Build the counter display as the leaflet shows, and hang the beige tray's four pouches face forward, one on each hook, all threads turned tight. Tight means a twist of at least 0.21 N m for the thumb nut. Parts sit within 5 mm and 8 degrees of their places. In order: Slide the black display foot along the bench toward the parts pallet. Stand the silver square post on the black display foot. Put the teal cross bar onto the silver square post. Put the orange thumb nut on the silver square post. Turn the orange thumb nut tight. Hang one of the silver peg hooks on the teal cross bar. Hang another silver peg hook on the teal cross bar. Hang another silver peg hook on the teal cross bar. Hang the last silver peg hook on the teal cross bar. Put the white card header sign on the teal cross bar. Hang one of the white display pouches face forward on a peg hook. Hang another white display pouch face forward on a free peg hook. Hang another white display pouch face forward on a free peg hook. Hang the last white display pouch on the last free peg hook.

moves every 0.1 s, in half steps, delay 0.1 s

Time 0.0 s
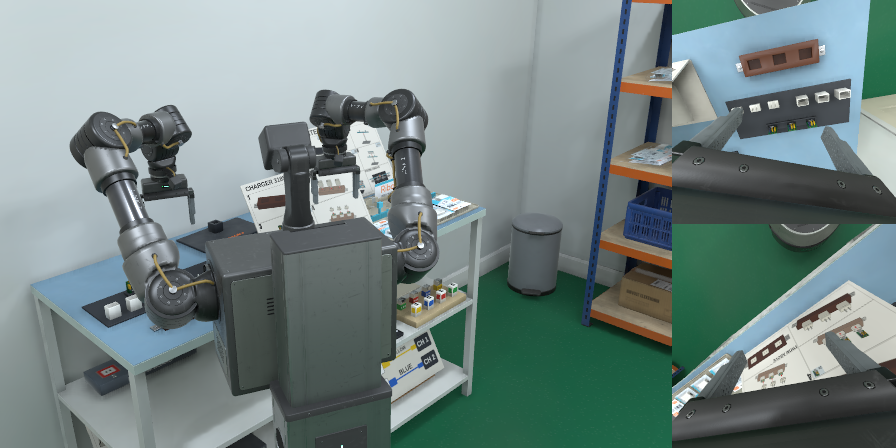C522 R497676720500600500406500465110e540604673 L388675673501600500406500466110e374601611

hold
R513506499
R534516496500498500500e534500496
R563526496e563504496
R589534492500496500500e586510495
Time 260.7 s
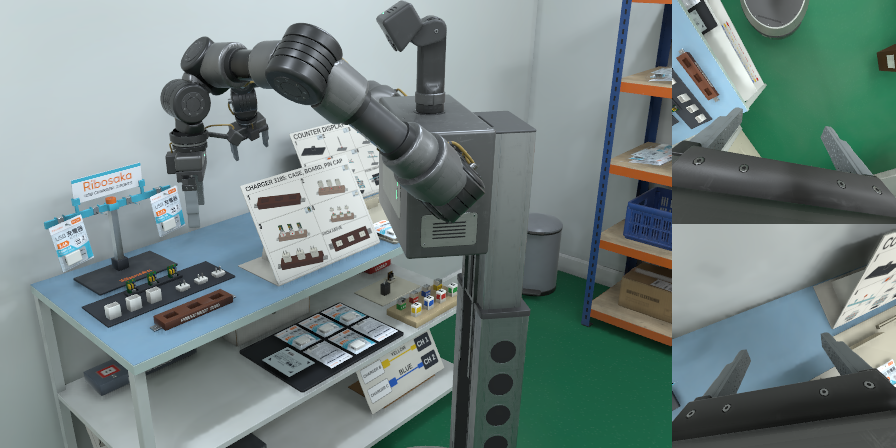C522 R434662801501588547584474548099e493587768 L430625566501600500507500400110e483550534

B500500487
R495498495500498500500 L501500494
hold
hold
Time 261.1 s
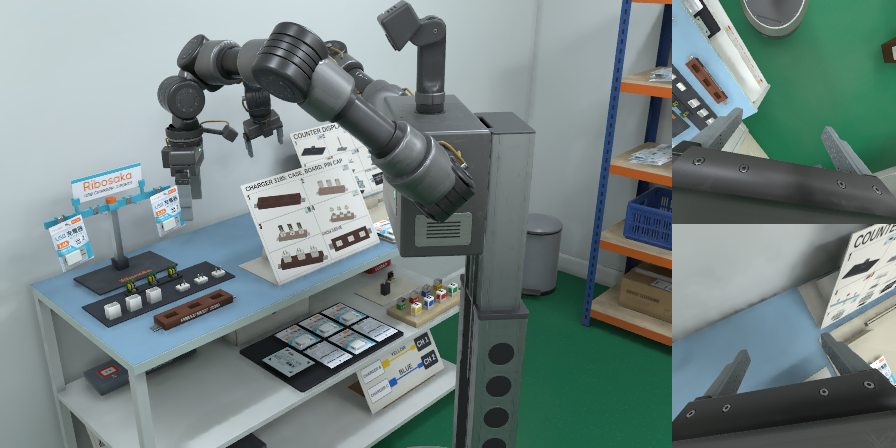C522 R440662805502588547585474546099e496587770 L428625570500600500503500400110e481550535

hold
R501500502
hold
hold
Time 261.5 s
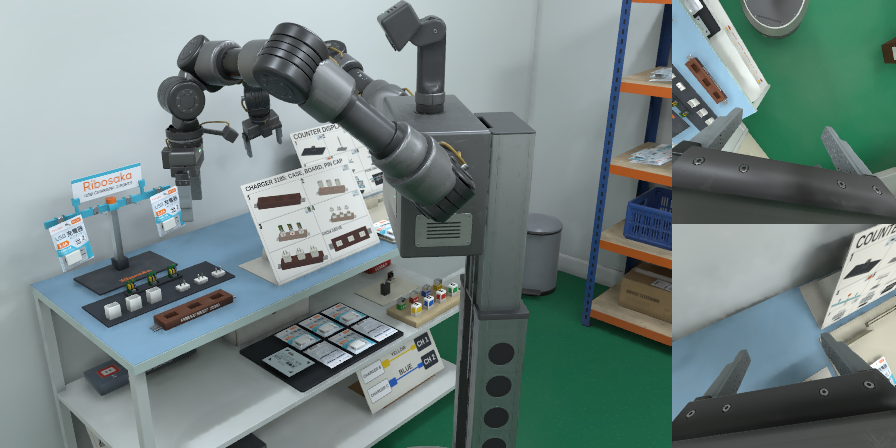C522 R439662805502588547585474546099e496587770 L428625570500600500503500400110e481550535

hold
R509520506
R519546515
R535574524
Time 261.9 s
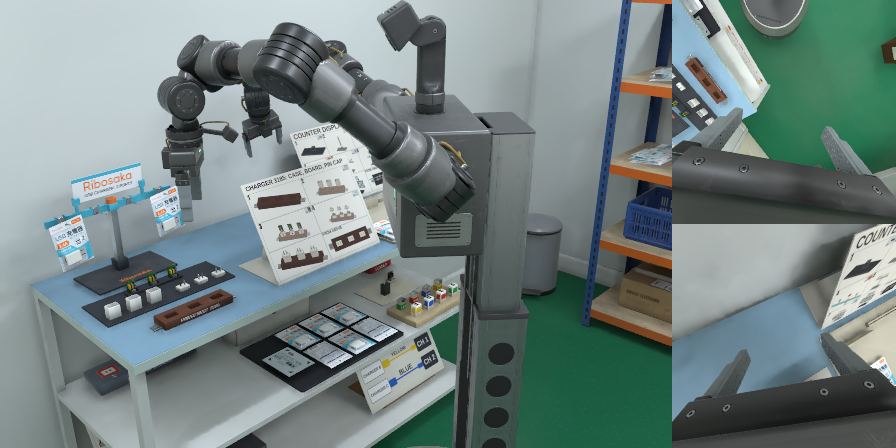C522 R440664806502588547585474546099e497589771 L428625570500600501503501400110e481550535

R547588527e537556532
R564592525e558566540
R575584521e568570540
R586576520500500500500e583568538
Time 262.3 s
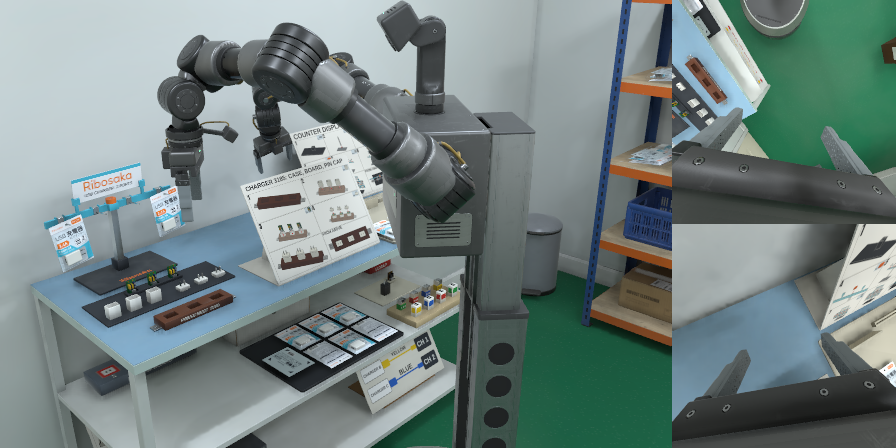C522 R450681811502588547585474546099e507601778 L428625570501600500503500400110e481550535

R594568520e592566534
R600558520496500499500e598556527
R603550518490498498500
R605542517481496495500
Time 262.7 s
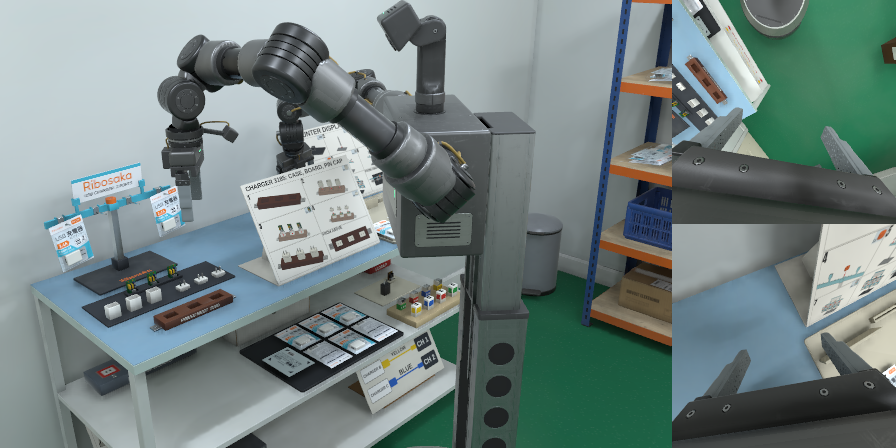C522 R469694815503589546585474546099e526613784 L428625570501600501503500400110e481550535

R606534515473494491500e589530506 Le500500498
R600526513466494489500e565514504
R594518512464492489500e549500502
R586512510461492490500e532494502
